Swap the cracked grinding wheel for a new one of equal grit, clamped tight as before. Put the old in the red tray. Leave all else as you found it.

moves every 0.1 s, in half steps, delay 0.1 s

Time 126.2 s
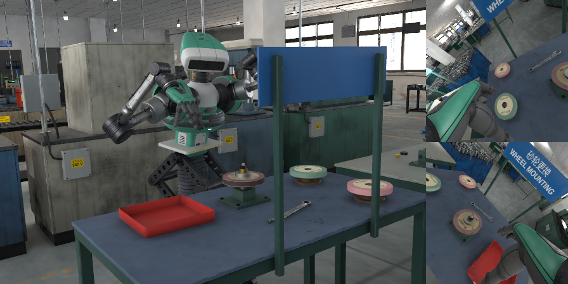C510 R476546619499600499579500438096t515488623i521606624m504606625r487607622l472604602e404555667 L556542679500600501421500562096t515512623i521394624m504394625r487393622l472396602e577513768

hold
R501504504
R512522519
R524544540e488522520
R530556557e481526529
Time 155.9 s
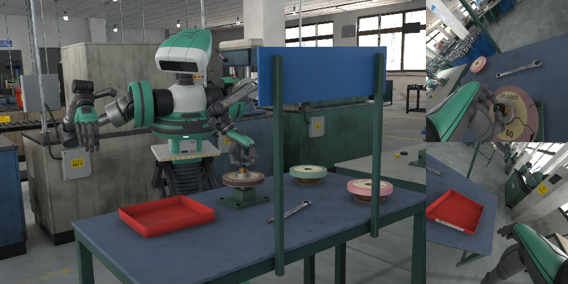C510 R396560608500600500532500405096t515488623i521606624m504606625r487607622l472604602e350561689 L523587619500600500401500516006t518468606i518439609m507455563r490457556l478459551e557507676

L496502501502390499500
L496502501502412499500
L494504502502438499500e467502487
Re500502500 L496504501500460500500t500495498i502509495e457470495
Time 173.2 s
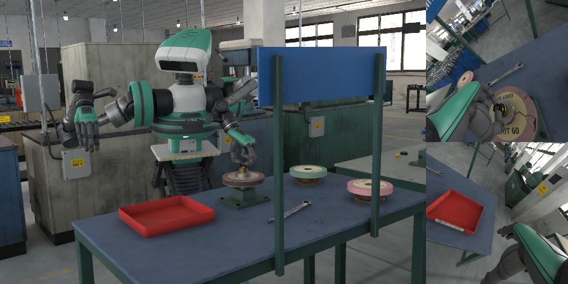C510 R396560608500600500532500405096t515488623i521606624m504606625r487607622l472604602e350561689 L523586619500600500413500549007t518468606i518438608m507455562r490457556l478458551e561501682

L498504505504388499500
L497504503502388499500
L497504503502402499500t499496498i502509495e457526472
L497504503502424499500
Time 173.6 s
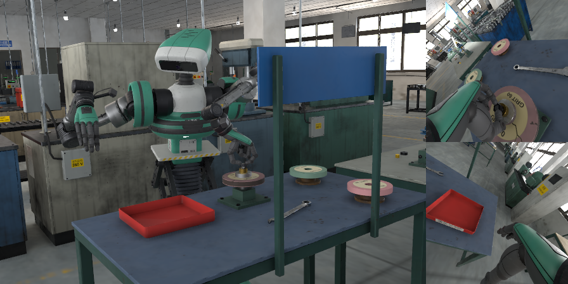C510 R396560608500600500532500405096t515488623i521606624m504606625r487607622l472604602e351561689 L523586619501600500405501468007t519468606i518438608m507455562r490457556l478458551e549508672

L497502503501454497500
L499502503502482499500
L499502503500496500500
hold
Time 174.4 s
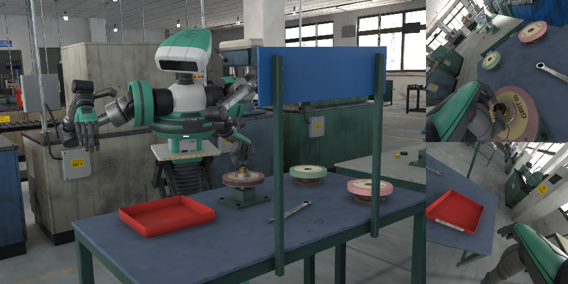C510 R396560608500600500532500405096t515488623i521606624m504606625r487607622l472604602e351561689 L523586619501600500425501434007t519468606i518439608m507455562r490457556l478458551e545511669

hold
hold
L500500500500500500500
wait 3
Lt499497499i501506497
L499502503500502500500t500499500i500501500
L499502503502502499500t500501500i500499500
Lt500502500i500498500
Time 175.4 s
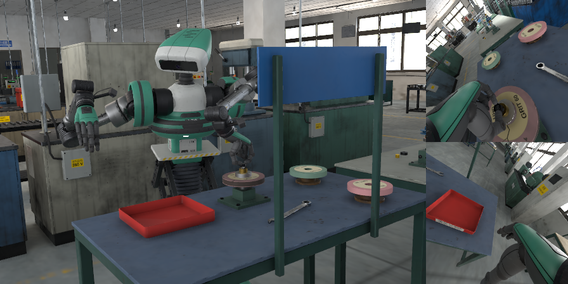C510 R396560608500600500532500405096t515488623i521606624m504606625r487607622l472604602e350561689 L523586619501600500424501435007t519468606i518439608m507455562r490457556l478458551e545511669

Lt500503500i500497500
Lt500503500i500497500
Lt499507501i499493500m500501503r500501502l500501502
Lt498511502i498488500m500502507r500501504l500501503
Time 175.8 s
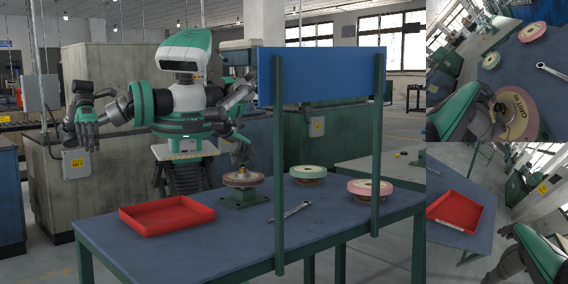C510 R396560608500600500532500405096t515488623i521606624m504606625r487607622l472604602e350561689 L522586619501600501424502435011t519471606i518435608m507455562r490457556l478458551e545511669

Lt497510502m500502508r501503505l501503504
Lt498506499m500501507r500501506l501501505
Lm500499505
Lr500499503l500500503
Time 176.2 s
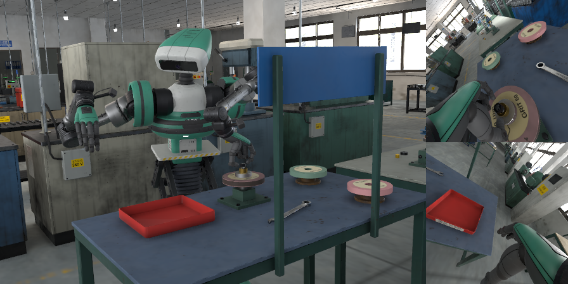C510 R396560608500600500532500405096t515488623i521606624m504606625r487607622l472604602e350561689 L522586619502600501424502435027t516482608i516424608m507457571r490460561l478461556e545511669

Lr500500502
L500496500m500500501r500500502l500500502
L500488500l501500501
L500480500
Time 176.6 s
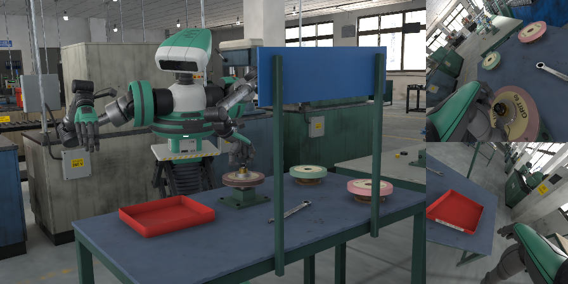C510 R396560608500600500532500405096t515488623i521606624m504606625r487607622l472604602e350561689 L522586619502600501424502435028t516483606i516424608m507456574r490460565l478461559e545511669

L500472500
L500466500
L501468502500506500500
L500480500500518500500
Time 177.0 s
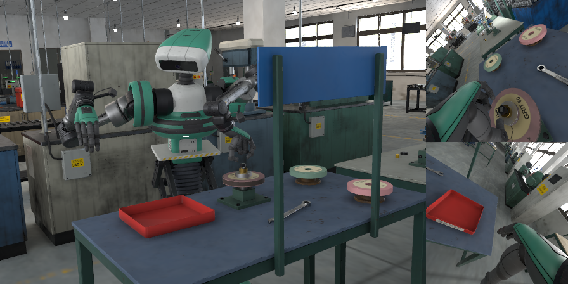C510 R396560608500600500532500405096t515488623i521606624m504606625r487607622l472604602e350561689 L522580619502600501424502435028t516483606i516424608m507456574r490459566l479461559e545508670

L500490500500534500500
L500496500501552502500
L500494500498564501500e516470520
L499494498498574501500
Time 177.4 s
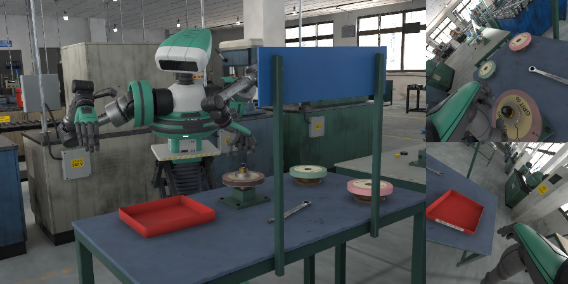C510 R396560608500600500532500405096t515488623i521606624m504606625r487607622l472604602e350561689 L523577619501600501411501455028t516483606i516424608m507456574r490459566l479461559e547505672

L500494500500582500500
L500494500500584500500e541476536
L502492499498584501500
L502494499498582501500e551482545
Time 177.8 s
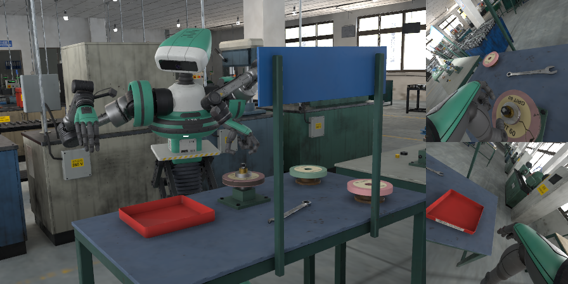C510 R396560608500600500532500405096t515488623i521606624m504606625r487607622l472604602e350561689 L523576619501600500401501512028t516483606i516424608m507456574r490459566l479461559e554499678

L500492500498580501500
L500494500500574500500
L502494499500564500500e546500542
L502494499498548501500
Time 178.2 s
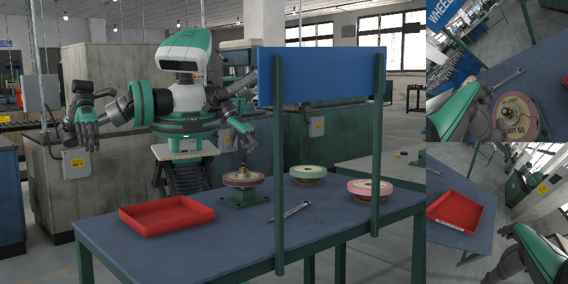C510 R396560609500600500532500405096t515488623i521606624m504606625r487607622l472604602e351561689 L523575618501600500425500566028t516483606i516424608m507456574r490459566l479461559e565497688

L500494500498532501500
hold
L500498500500504500500
L500500500
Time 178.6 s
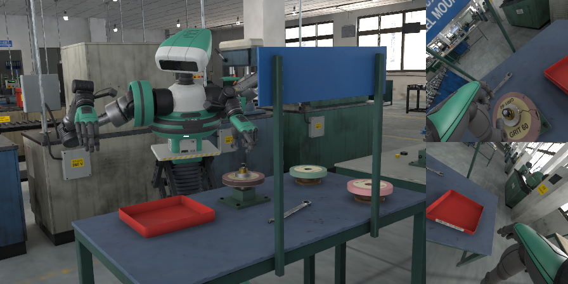C510 R396560609500600500532500405096t515488623i521606624m504606625r487607622l472604602e351561689 L523574618500600499444501583028t516483606i516424608m507456574r490459566l479461559e571497693

hold
Lt500500501i500500501
Lt501503506i500495508m499500508
Lt502512514i502484515m498492528
Lt500521516i504476514m499465546
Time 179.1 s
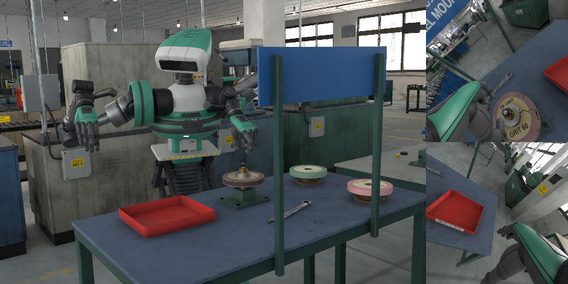C510 R396560608500600500532500405096t515488623i521606624m504606625r487607622l472604602e351561689 L523574618500600500444501583029t516483608i516422611m506457576r490459566l479461559e571497693

Lt497523510i505478507m500443540
Lt499516503i506489501m501454521
Lt499507499i504496500m502472503
Lt500504499m501487499
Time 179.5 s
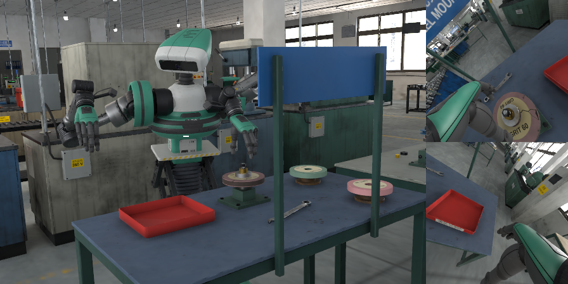C510 R396560608500600500532500405096t515488623i521606624m504606625r487607622l472604602e351561689 L523574618500600500444501583093t515509624i522395624m505407626r490459566l479461559e571497693

hold
Lm500496500
hold
L500506500t500496501i500504500m500506500
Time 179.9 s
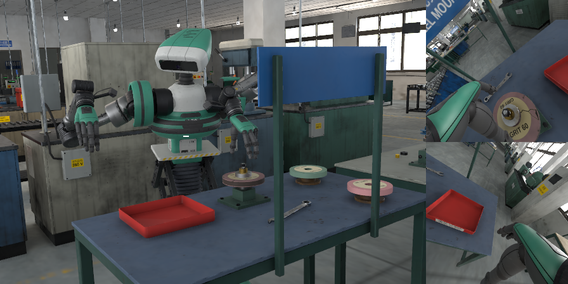C510 R396560608500600500532500405096t515488623i521606624m504606625r487607622l472604602e351561689 L523574618500600500444501583096t515513623i524396625m506394625r490459566l479461559e571497693

L503524501t500490501i500510500m500512500
L503540501t500491501i500510500m500512500
L503548501t500494500m500505500e494514483
L503548501t500495500m500503500
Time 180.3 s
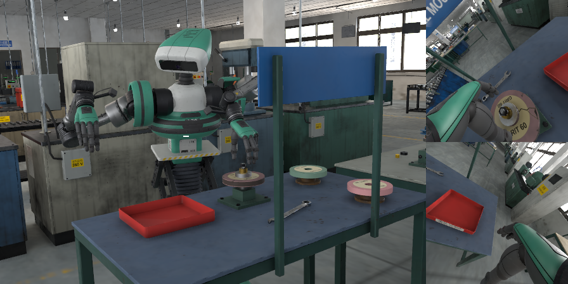C510 R396560608500600500532500405096t515488623i521606624m504606625r487607622l472604602e351561689 L523580618500600500444501583082t515503624i523407626m506405625r490459566l479461559e571499692

L501540502t500495501m500503500
L501534502t500498500m500501500
L500526500t500499500m500501500
L500522500
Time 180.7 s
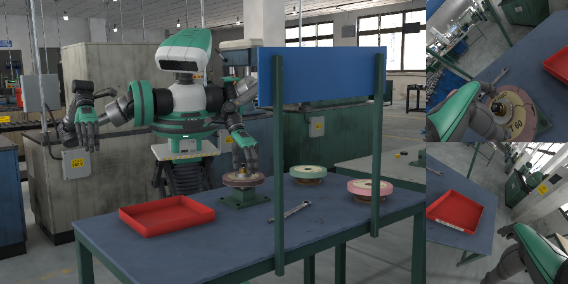C510 R396560608500600500532500405096t515488623i521606624m504606625r487607622l472604602e351561689 L524589619500600500444501583077t515499625i523408625m506407625r490459566l479461559e570502689

hold
hold
hold
Lt500496500i500504500m500505500
Lt500495500i500505500
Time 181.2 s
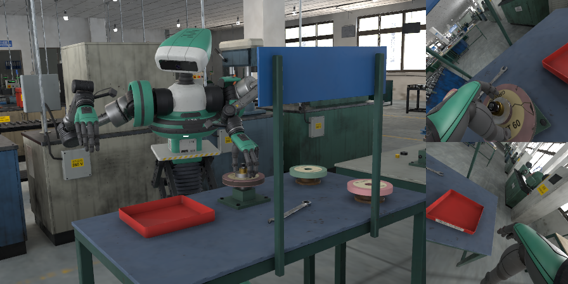C510 R396560608500600500532500405096t515488623i521606624m504606625r487607622l472604602e351561689 L524591618500600499444501583076t515499624i523408625m506408625r490459566l479461559e570504688

Lt500495500i500505500m500505500
Lt500495500i500505500m500505500
Lt500495500i500505500m500505500
Lt500496500i500505500m500505500
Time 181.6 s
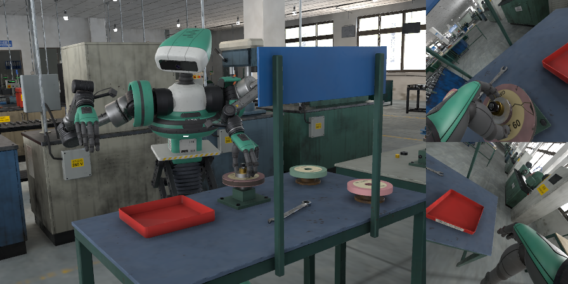C510 R396560608500600500532500405096t515488623i521606624m504606625r487607622l472604602e351561689 L524591618500600499444501583063t515492624i523415625m506415625r490459566l479461559e570504688

Lt500496500i500505500m500505500
Lt500496500i500505500m500505500
Lt500496500i500505500m500505500
Lt500497500i500501500m500501500
L500500500502500499500t500492499i500503499m500503499r500500498l500500499
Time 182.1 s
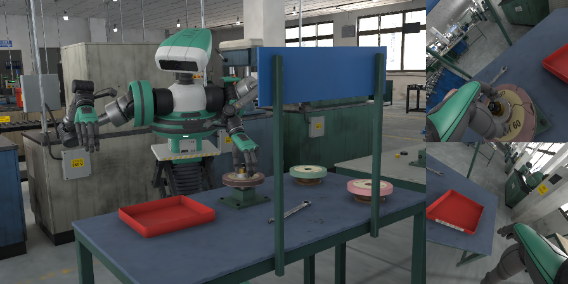C510 R396560608500600500532500405096t515488623i521606624m504606625r487607622l472604602e351561689 L524591618500600499444501583054t515489624i524420625m506420625r490459566l479461559e570504688

Lt501487499i500505500m500505499r500500497l500500497
Li500506500l501500497
Lt501486499i499508500m500507499r500500497
Li499508499r500500497l501499498
Ll500500498
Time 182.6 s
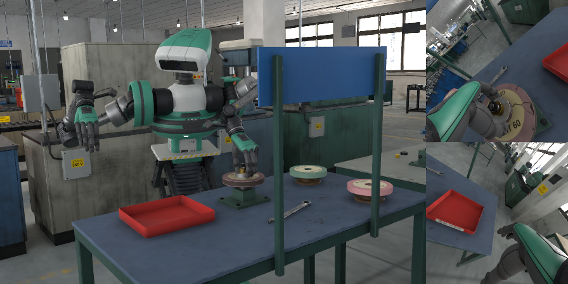C510 R396560609500600500532500405096t515488623i521606624m504606625r487607622l472604602e351561689 L524591618501600500444500583052t515487624i524420626m506420625r490460562l479461556e570504688

Lr500500497l500500498
L498498501l500500498
L500492500
L500486500r500499498l500499498
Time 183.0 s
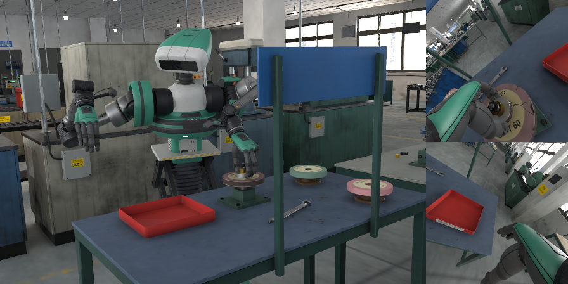C510 R396560608500600500532500405096t515488623i521606624m504606625r487607622l472604602e351561689 L524591618501600500444500583052t515487624i524420625m506421625r490460559l479460553e570504688

L500484500
L499484503
L499484503r500499499l500499499
L500482500
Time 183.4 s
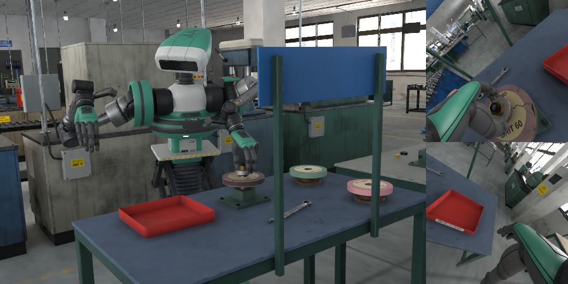C510 R396560608500600500532500405096t515488623i521606624m504606625r487607622l472604602e351561689 L524588619501600500444500583052t515487625i524420625m506421625r490459557l478460552e570503689

L500478500e497484508
L500466500r499499499
L498448501
L508436505
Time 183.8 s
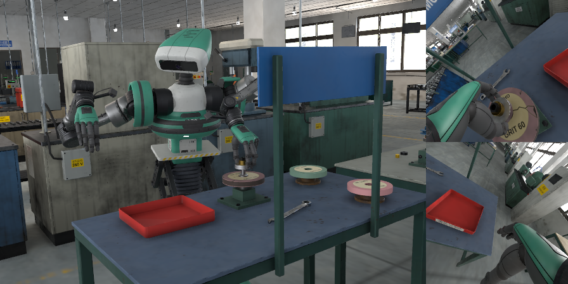C510 R396560608500600500532500405096t515488623i521606624m504606625r487607622l472604602e350561689 L524582618501600500444500583052t515487625i524420625m506421625r490458556l478459551e570500690

L530438516
L554452529e539490562
L580474540e551504577
L593494548499500498500e565530586
